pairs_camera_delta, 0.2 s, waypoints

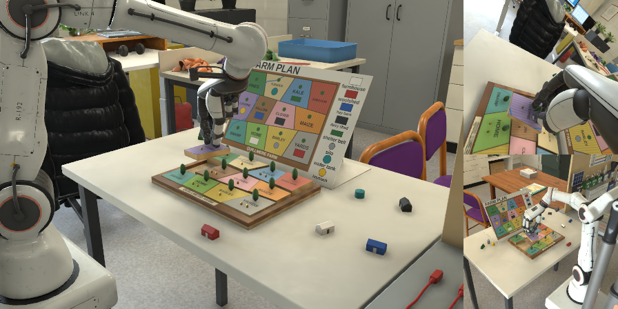R -45 -41 1142, -1 91 42, -40 -38 83, 2, tips 21 55 176, 34 80 178, 8 76 178, -15 60 80, -31 59 73. Base. Camera 1284, -1 -93 -35

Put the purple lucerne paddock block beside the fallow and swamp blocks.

position x=-16 y=-9 z=+43 rotation rx=+1.0 ry=-7.4 rz=-2.3 grip=-2 thumb thumb_x=+1 thumb_y=+8 thumb_z=-2 index index_x=-1 index_y=-6 index_z=-2 middle middle_x=+0 middle_y=-2 middle_z=-1 ring ring_x=+0 ring_y=+0 ring_z=+0 little little_x=+1 little_y=+0 little_z=+0 | base forward=+0 left=+0 turn_left=+0.0
